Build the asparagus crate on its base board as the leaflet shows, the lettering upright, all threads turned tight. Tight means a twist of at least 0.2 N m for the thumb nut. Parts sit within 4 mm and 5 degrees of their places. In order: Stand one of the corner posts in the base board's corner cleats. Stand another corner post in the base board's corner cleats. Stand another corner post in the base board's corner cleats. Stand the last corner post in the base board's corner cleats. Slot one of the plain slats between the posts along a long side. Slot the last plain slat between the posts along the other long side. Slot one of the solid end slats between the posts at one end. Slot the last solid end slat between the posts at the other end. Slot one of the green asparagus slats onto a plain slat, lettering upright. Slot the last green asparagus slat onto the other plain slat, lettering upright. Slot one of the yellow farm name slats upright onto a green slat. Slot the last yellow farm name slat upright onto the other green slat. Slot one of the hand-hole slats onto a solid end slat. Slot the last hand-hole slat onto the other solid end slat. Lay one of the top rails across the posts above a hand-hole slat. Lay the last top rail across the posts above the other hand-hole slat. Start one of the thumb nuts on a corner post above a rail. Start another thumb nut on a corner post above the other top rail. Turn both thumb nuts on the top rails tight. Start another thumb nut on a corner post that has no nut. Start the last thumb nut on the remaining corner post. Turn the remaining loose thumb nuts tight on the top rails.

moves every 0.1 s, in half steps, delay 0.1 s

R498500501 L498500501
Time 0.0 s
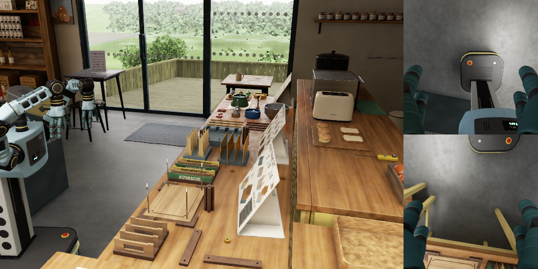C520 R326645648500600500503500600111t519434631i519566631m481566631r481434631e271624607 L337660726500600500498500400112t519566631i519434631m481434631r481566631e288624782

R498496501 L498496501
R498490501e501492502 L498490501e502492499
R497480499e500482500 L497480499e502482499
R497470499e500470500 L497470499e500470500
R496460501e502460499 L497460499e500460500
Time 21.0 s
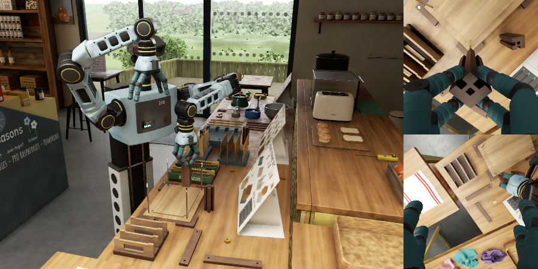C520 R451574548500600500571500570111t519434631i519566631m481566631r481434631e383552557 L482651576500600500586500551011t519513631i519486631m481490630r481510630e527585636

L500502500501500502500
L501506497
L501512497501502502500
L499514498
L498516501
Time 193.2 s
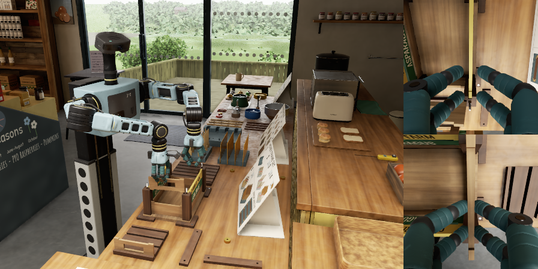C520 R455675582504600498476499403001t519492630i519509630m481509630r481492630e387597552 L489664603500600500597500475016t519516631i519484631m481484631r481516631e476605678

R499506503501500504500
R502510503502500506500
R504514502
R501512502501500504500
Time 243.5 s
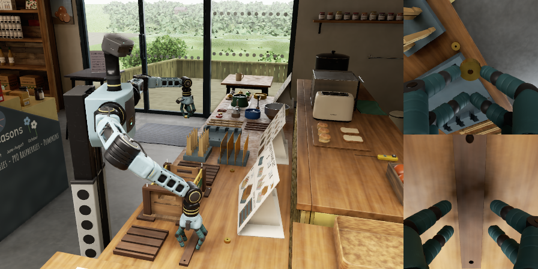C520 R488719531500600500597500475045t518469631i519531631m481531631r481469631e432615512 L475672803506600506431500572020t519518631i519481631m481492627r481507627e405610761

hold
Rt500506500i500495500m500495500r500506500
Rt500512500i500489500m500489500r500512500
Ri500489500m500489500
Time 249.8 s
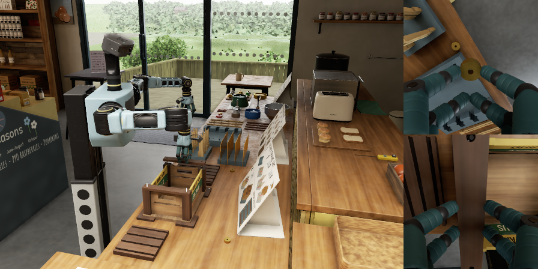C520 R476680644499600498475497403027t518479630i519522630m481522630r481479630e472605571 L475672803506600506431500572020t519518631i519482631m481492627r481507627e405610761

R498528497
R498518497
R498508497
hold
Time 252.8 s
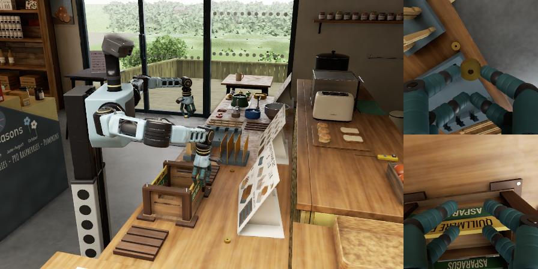C520 R498685592495600502463500407030t518477631i519523631m481523631r481477631e458606533 L475671803506600506431500572020t519518631i519482631m481492627r481507627e405610761

R550546377500510500500
R550548377500508500500
R550548377501508502500
R549552380501508502500
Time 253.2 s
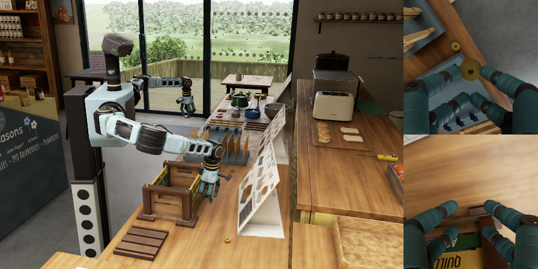C520 R507693573494600503458500409030t518477631i519523631m481523631r481477631e453610527 L475672803506600506431500572020t519518631i519482631m481492627r481507627e405610761

R549556383501510502500
R546564389500510500500
R542572402500508500500
R532572423
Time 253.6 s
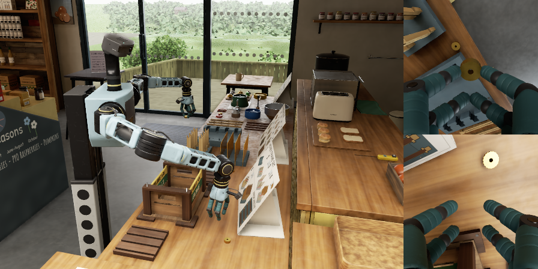C520 R515702553492600505453500412030t518477631i519523631m481523631r481477631e453615528 L475672803506600506431500572020t519518631i519482631m481492627r481507627e405610761

R520564450499504498500
R509548474
hold
hold
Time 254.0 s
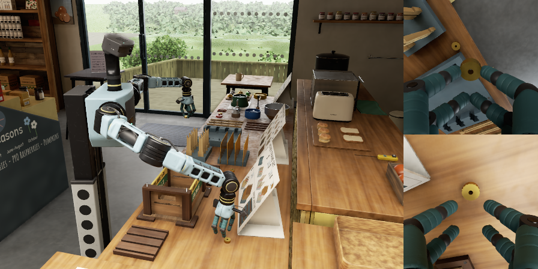C520 R519712543492600505451500413030t518477631i519523631m481523631r481477631e456622532 L475672803506600506431500572020t519518631i519482631m481492627r481507627e405610761

hold
hold
hold
hold
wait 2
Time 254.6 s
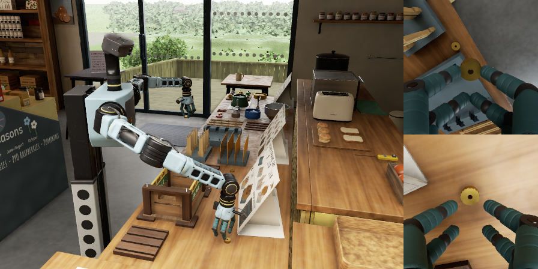C520 R519714543492600504451500413030t518477631i519523631m481523631r481477631e456623533 L475672803506600506431500572020t519518631i519482631m481492627r481507627e405610761

hold
R500512500
R500524500
R500534500
R497534499
R497524499
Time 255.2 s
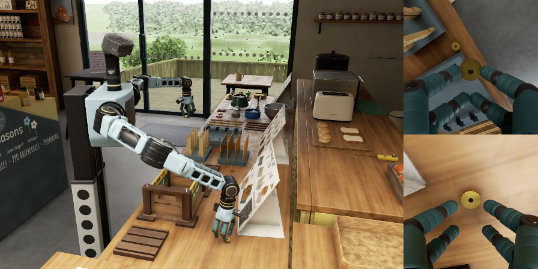C520 R519717543492600504451500413030t518477631i519523631m481523631r481477631e457625535 L475672803506600506431500572020t519518631i519482631m481492627r481507627e405610761

hold
hold
R499500498t500505500i500495500m500495500r500506500
hold
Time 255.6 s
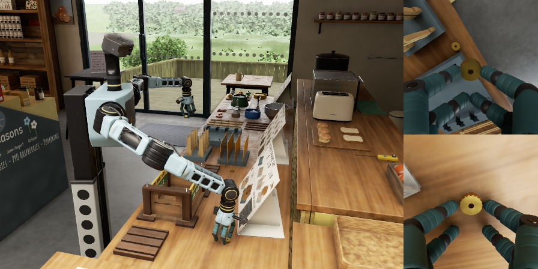C520 R519720543492600504450500413030t518477631i519523631m481523631r481477631e457627536 L475672803506600506431500572020t519518631i519482631m481492627r481507627e405610761

Rt500505500i500495500m500495500
Rt500502499i500497499m500497499r500503499
Rt500504499i500492498m500494498r500506498
Rt500507497i500487496m500489496r500511496
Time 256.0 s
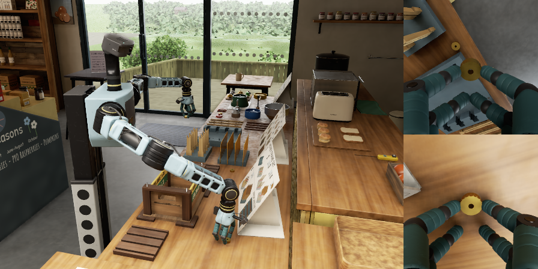C520 R520720543492600504450500413023t518481631i519520631m481518631r481482631e457627536 L475672803506600506431500572020t519518631i519482631m481492627r481507627e405610761

Rt500508497i500487495m500489496r500511496
Rt500509497i500486495m500491497r500509497
hold
hold
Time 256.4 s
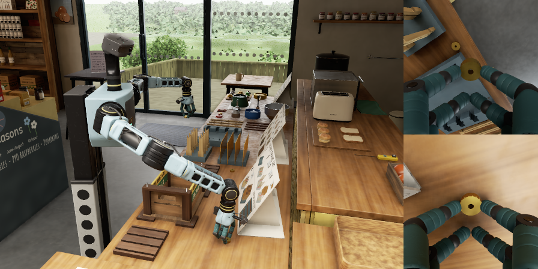C520 R520720543492600504450500413020t518482630i519519631m481508627r481493627e457627536 L475672803506600506431500572020t519518631i519482631m481492627r481507627e405610761

R497482499 L501498480500502500500
R497462499500496500500 L506498459500506500500
R491432504502480499500 L513496426500510500500
R480410509502458496500 L516496399500514500500
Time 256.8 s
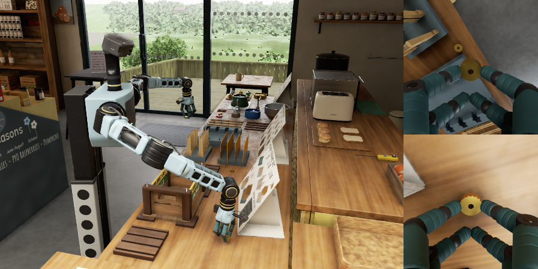C520 R520717543492600504452500412020t518482630i519518631m481507627r481493627e457626535 L476672800506600506432500573020t519518631i519482631m481492627r481507627e404610761

R469400519503430493500 L521496377500516500500
R459404525503408493500 L522498364498518501500i499513496
R454416531503394493500e463448455 L524498361498518501500
R453428534501388494500 L524498358498518501500
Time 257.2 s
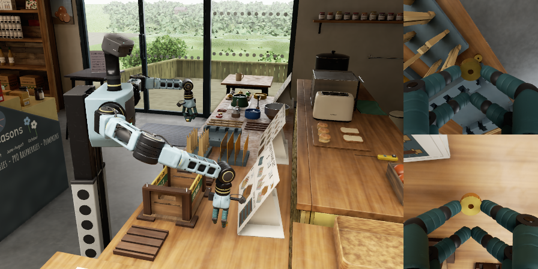C520 R515702547495600502488502401020t518482630i519518631m481507627r481493627e451616526 L479671781507600506439499579020t519518631i519482631m481492627r481507627e401610761

R453440534501386494500 L524498358497518499500
R451446535501386497500 L524498358497518499500
R451452535501386497500 L526498357497520499500
R450456534498386497500 L524498358498520501500
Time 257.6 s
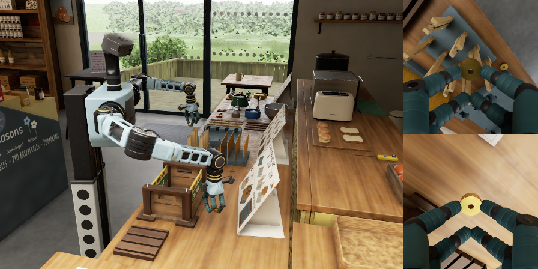C520 R508692552498600500549501413020t518482630i519518631m481507627r481493627e445610520 L484671758507600505447500585020t519518631i519482631m481492627r481507627e403609761

R453458534498386497500 L524500358498520501500
R452462533496386498500 L524500358498518501500
R453464534496384498500 L526500357497520499500
R451464535494384499500 L526498357497520499500
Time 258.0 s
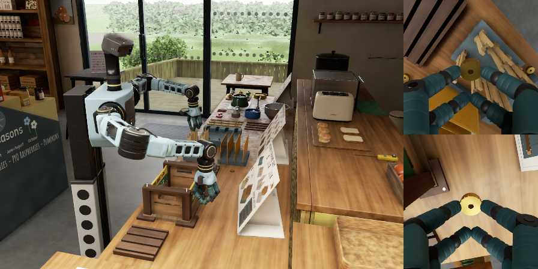C520 R500685558501600498591498460020t518482630i519518631m481507627r481493627e441608517 L488671735507600505456499590020t519518631i519482631m481492627r481507627e411609761

R453464534493386500500 L524498358497520499500
R453464534494388502500e489482495 L524498358498518501500
R455466533492392503500 L524498358498518501500
R457470529492398503500 L526498359497518499500
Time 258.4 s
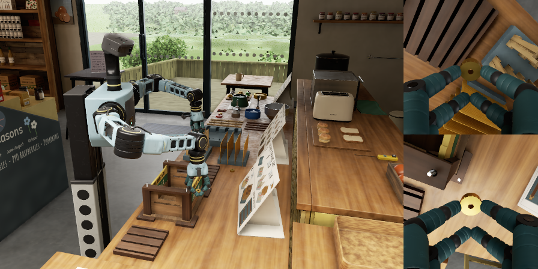C520 R493679564504600496597497523020t518482630i519518631m481507627r481493627e437607515 L493671712507600503466499594020t519518631i519482631m481492627r481507627e426609758

R464476525494418502500 L524498361499518498500
R474482518496440501500e494496499 L524498361499520498500e604472432
R483490511498464501500e501498502 L526498359499520498500
Re500496500 L527498361499520498500
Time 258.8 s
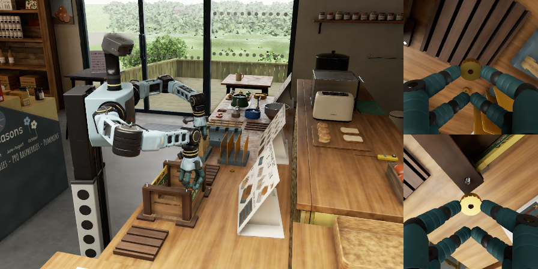C520 R488676568506600494578499563020t518482630i519518631m481507627r481493627e436605514 L497671689508600502476500597020t519518631i519482631m481492627r481507627e443608749

L527498361499518498500
R497498499 L524498361499518498500
L524498361499518498500
L524502361499518498500
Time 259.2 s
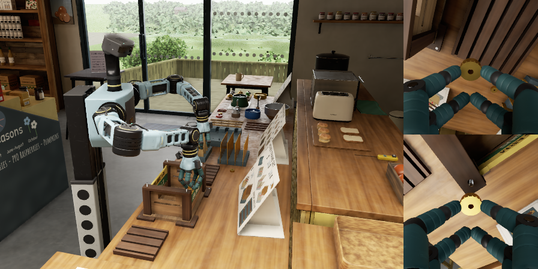C520 R488675568506600494575500567020t518482630i519518631m481507627r481493627e436604514 L501671666508600502487499599020t519518631i519482631m481492627r481507627e458605734

L523506366499518498500
L522510376497518499500
L519514403497514499500
L512518432499510498500
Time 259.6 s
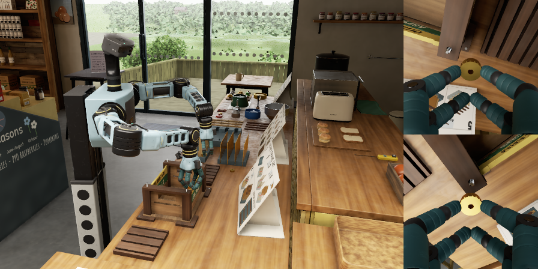C520 R488675568506600494575500567020t518482630i519518631m481507627r481493627e436604514 L505673645508600501496499600020t519518631i519482631m481492627r481507627e468607715

L504514463
L502508484498502497500
hold
hold
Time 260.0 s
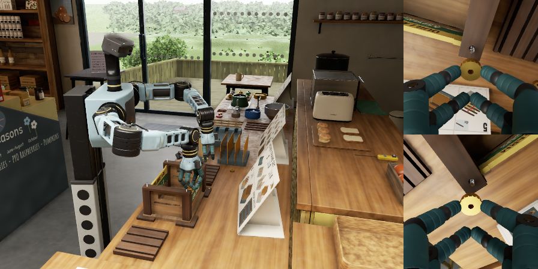C520 R488675568506600494575500567020t518482630i519518631m481507627r481493627e436604514 L507675638508600501499499600020t519518631i519482631m481492627r481507627e471608707

hold
Li499513495
hold
R498498504 L498500504
L497500507e501496502
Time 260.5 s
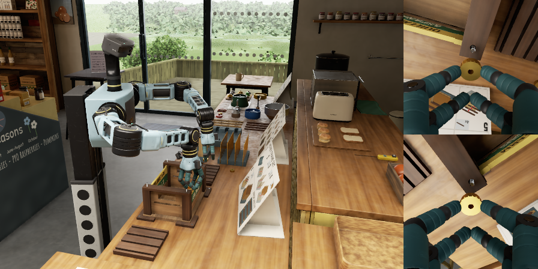C520 R488675568506600494575500566020t518482630i519518631m481507627r481493627e436604514 L507675638509600500499500600020t519518631i519482631m481492627r481507627e471608707

Le498494501
hold
R497498502
hold
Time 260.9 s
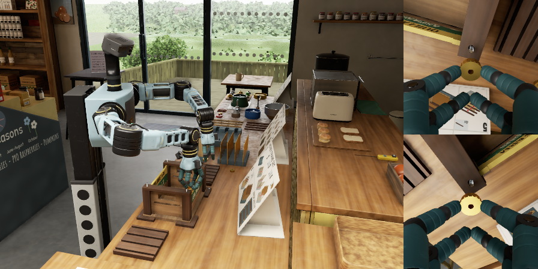C520 R488675568506600494575500566020t518482630i519518631m481507627r481493627e436604514 L507675638509600500499500600020t519518631i519482631m481492627r481507627e471608707

hold
R491500511 L484502501501500502500
R485504517 L472508502
R481508522 L468512502499500503500
R482510520 L476514504
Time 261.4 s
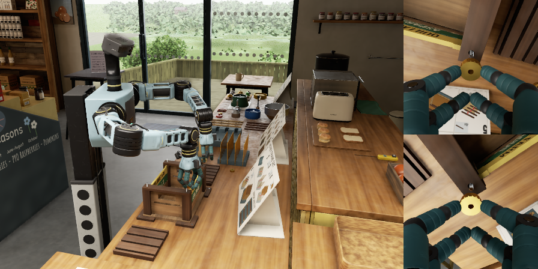C520 R486676569506600494575500566020t518482630i519518631m481507627r481493627e436604514 L504676638508600500499500600020t519518631i519482631m481492627r481507627e471608708

R487510516 L485516503
R492512510 L494516502
R496514505501500502500 L497512502
R497512502
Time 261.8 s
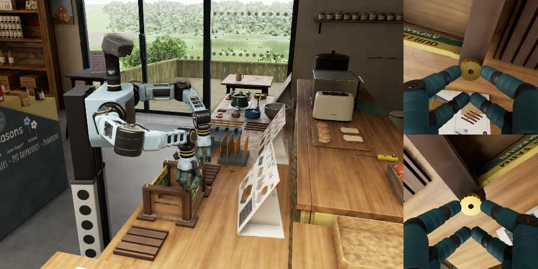C520 R485678571505600494575500567020t518482630i519518631m481507627r481493627e437605515 L502679638508600500499500600020t519518631i519482631m481492627r481507627e470609709

R498508501
hold
hold
hold
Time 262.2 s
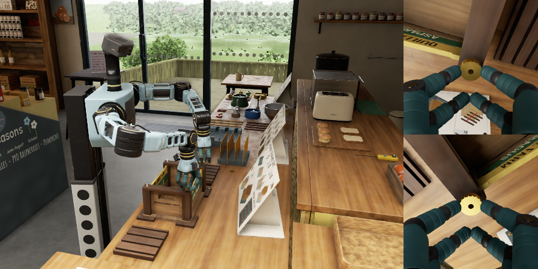C520 R485679571505600495575500566020t518482630i519518631m481507627r481493627e438605515 L502679638508600500499500600020t519518631i519482631m481492627r481507627e470609709

R497502502 L498502501i499512496
R497506502t500507499i500488496m500500501r500500499 L498506501t500493498i499511496m500499501r500501501
R497508502t500506498i500489496m500501500r500499500 L498510501t500494498i499510496m500498501r500502501
R498508501499502498500t500506499 L498510501500502500500i499509497
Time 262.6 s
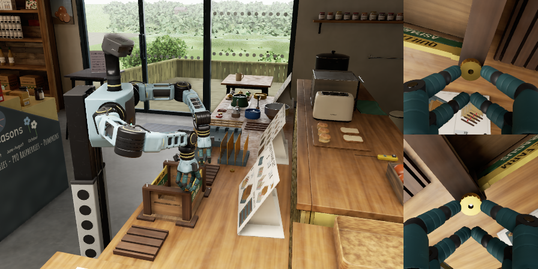C520 R485680572505600495575500566020t518482631i519518631m481507628r481493627e438605515 L502680638507600500500500600021t519518631i519482631m481491628r481507627e470610708

R496506501499514498500i500490497m500501500r500499501 L497506499501514497500i499509497r500502501
R494502499496532498500r500499501 L496502498501532497500t500495499i499509497m500498501
R488500496497570499500m500501501 L494498492499572498500i499509498r500502501
R482500495499606498500t500505498r500499500 L491500487499608498500i499509497
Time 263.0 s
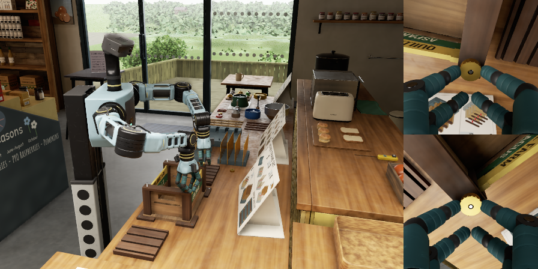C520 R484681571505600493581500558020t518482631i519519631m481508628r481492628e438606515 L502681638508600499510500599021t519518631i519481631m481490628r481509628e470610708

R478500496500634500500i500491497m500502500r500499500 L487500485499634498500i499509497
R476500500500646500500m500502500r500498500e500502500 L484500484500646500500i499509497
R476500504500650500500m500501500e504498502 L479500487500650500500i499508497
R477500508500650500500r500500501 L477500491500652500500i499508497
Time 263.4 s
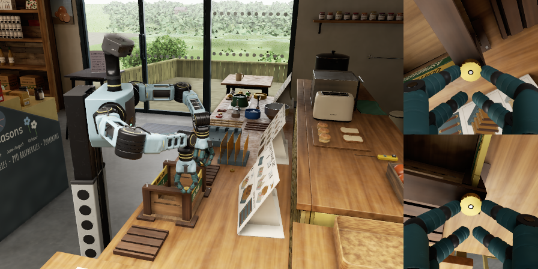C520 R481681570499600492599500490020t518482631i519519631m481510628r481490628e438607515 L501681635506600494574500568021t519519631i519481631m481489629r481510629e470611709

R477500513500650500500 L476500497500652500500i499508497
R480500516498650501500 L474500501500652500500i499508498
R485500520498650501500 L475500505500652500500i499508498
R489500522500650500500 L476500511498652501500i499508498
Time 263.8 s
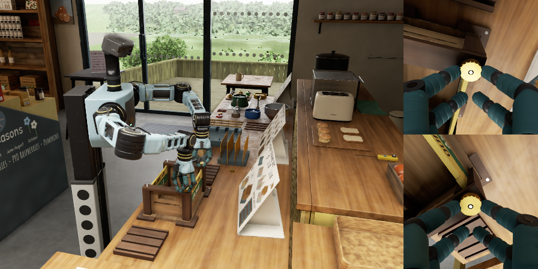C520 R478681572493600495558500419020t518482631i519518631m481510628r481490629e438607515 L497681634499600492599500489021t519519631i519481631m481489629r481510629e470612709

R494500523500650500500e501500502 L478500515498652501500i499508497e500498500
R499500523500650500500 L482500520500652500500i499508497
R504500524500650500500 L486500522500652500500i499507498
R507500522500650500500 L490500524500652500500i499507498
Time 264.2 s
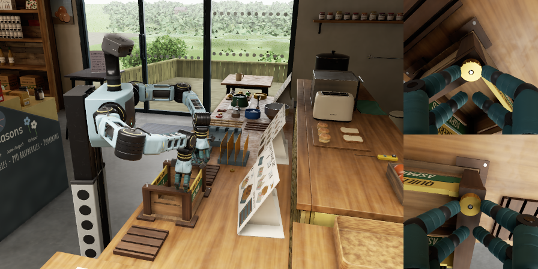C520 R477681576492600502478500402020t518481631i519518631m481510628r481491629e438608515 L494681636493600495556500417021t519519631i519482631m481489629r481510629e470612709

R511500519500650500500 L495500525500652500500i499507498
R514500517500650500500e501500497 L500500524500652500500i499507498
R518500512500650500500e500498500 L504500524500652500500i499507498
R520500508500650500500e502496499 L510500522500652500500i499507498
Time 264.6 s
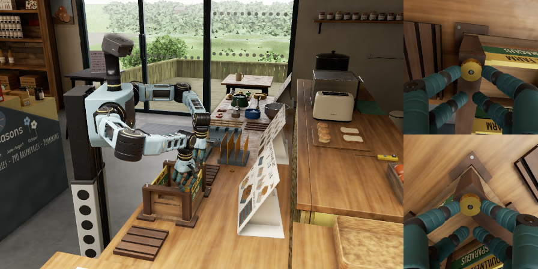C520 R479681579496600507413500451020t518481631i519518631m481510628r481491629e438609515 L493681640492600502475500403021t519519631i519482631m481489629r481510629e470611709

R521500503502650499500 L513500520500652500500i499507498
R521500498502650499500 L516500516500652500500i499507498
R520500494502650499500 L519500511502652499500i499507498
R518500490500650500500 L521500505502652499500i499507498
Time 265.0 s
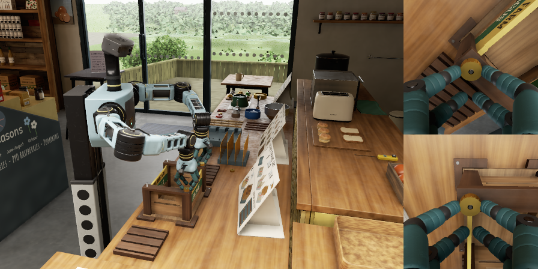C520 R483681579503600508406500533020t518481631i519518631m481510628r481491629e437609515 L496681643496600507410500456021t519519631i519482631m481489629r481510629e470611708

R514500485500650500500e503500501 L520498501502652499500i499507498
R510500483500650500500e503496501 L519498497500652500500i499507498
R505498479500650500500 L519500492500652500500t500494498i499507498
R501500480500644500500 L517500489500646500500i499508498
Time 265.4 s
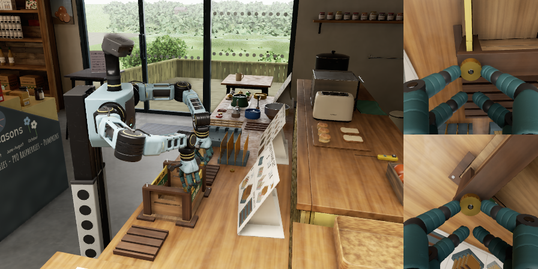C520 R486681577508600503462500592020t518481631i519518631m481510628r481491629e437609515 L499681643503600508408500539021t519519631i519481631m481489629r481510629e470610708

R499500484500616500500 L510500490502618499500i499508498
R497500488500582500500 L506498491499582498500t500495498i499508497
R498498494500546500500 L502500496500546500500i499508497
Li499508497
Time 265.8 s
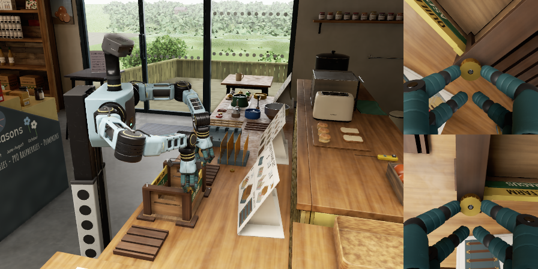C520 R486681574508600498523500597020t518482631i519518631m481510628r481491629e437609515 L502681641507600504449500586021t519518631i519481631m481489629r481510629e470609708

Li499508498
Li499508498
Li499508498
Li499508498
R497500502499494498500t500503500i500496499 L497498502500494500500t500497500i499504499
R498500504499480498500t500501500i500501500 L495498503500480500500t500501500i500500499
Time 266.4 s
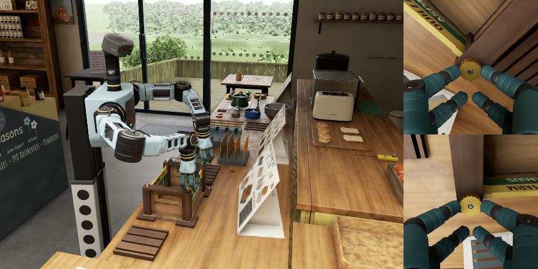C520 R486681574508600497529500596020t518482631i519518631m481510628r481491629e437610515 L502681641507600504454500589021t519518631i519481631m481489629r481510629e470609708

R497498509500450500500t500498500i500502500m500502500r500498500 L490498507500450500500t500502500i500498500m500498500r500502500
R498498516500410500500t500496500i500504500m500505500r500495500 L486500512500410500500t500504500i500496500m500495500r500505500e502494499
R495498521500376500500t500495500i500504500r500495500e501494502 L483498514500376500500t500504500i500496500e503496498
R491498523500358500500t500497500e503492501 L480498513500358500500t500502500
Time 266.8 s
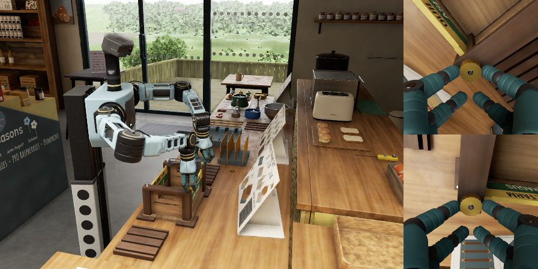C520 R486681575508600499506500600025t518480631i519521631m481512628r481489629e437610515 L501681641506600506434500575025t519521631i519479631m481487629r481511629e470609708

R489496522500350500500t500499500i500501500m500506502r500492501e503492501 L477498508500350500500i500499500m500495501r500506501
R485498520500348500500m500507502r500492501e503496501 L476498504502348499500m500494502r500507502
R481498515500348500500m500507502r500492501e504498502 L477500501502348499500m500494502r500507502
R479498512500348500500m500505501r500495501e503498501 L478500496500348500500t500501500m500495501r500505501
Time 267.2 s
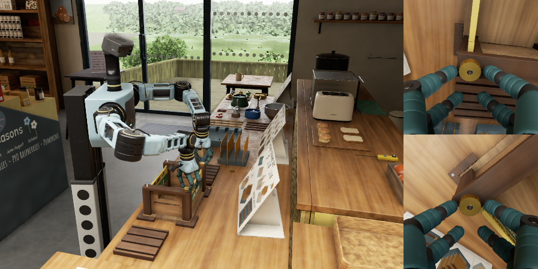C520 R485681578506600506431500572030t518477631i519524631m481518630r481482630e437609515 L498681643500600509400500504030t519523631i519476631m481482630r481517629e470609708

R478498507502348499500e502498499 L477500491500348500500r500504501
R476498504500346500500m500502501r500498501e503498501 L479498487500348500500
R476498497500346500500e503500501 L484498484500348500500
R477498494500346500500e506500501 L490498482500348500500
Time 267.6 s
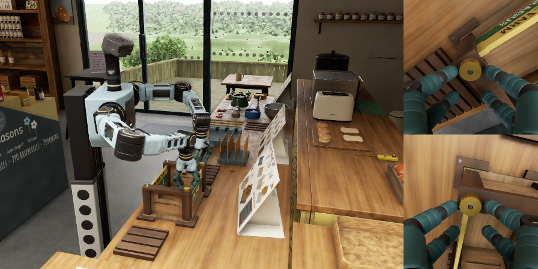C520 R481681580500600509400500495030t518477631i519524631m481522631r481477631e437608515 L494681641493600506432500427031t519524631i519477631m481477631r481523631e470610708

R479500490500348500500e503500501 L494500480500348500500
R483500485500348500500e503498501 L498500479500348500500
R486500483500348500500e503498501 L502500482500348500500
R491498480500348500500e504496502 L507498481500348500500
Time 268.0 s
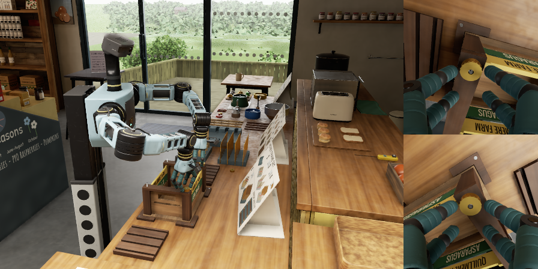C520 R478681578493600505439500421030t518477631i519524631m481523631r481476631e438608515 L493681638491600499511500401031t519524631i519477631m481477631r481523631e470611708

R495498479500348500500e503496505 L512498485500348500500
R500498478500346500500e502494503 L515498487500348500500
R504500481498346501500e508494504 L516500492500348500500
R509498484498346501500 L518500495500348500500
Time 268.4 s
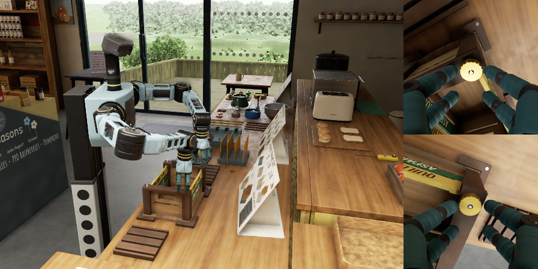C520 R477681574492600499520500402030t518477631i519524631m481523631r481476631e438607515 L495681635495600493582500443031t519524631i519477631m481477631r481523631e470611708

R513498487498348501500 L520498501499348498500
R517498489500348500500 L521498505499346498500
R519498492500348500500 L518498509499346498500
R519498497500348500500e501494502 L516500513500348500500
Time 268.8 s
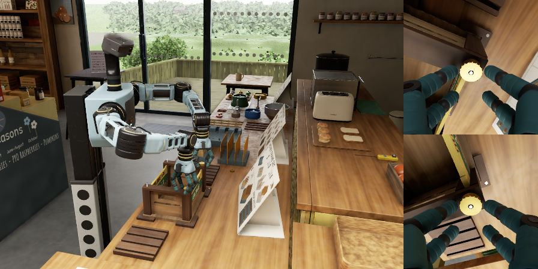C520 R479681571495600492587500451030t518477631i519524631m481523631r481476631e438607515 L499681634502600492597500525031t519524631i519477631m481477631r481523631e470610709

R519500504499348498500e504492502 L512500518500348500500
R520498508499348498500e504492502 L509500520500348500500
R517498510500366500500e504492502 L506498520499366498500
R511498509500398500500e500498500 L501498516499398498500
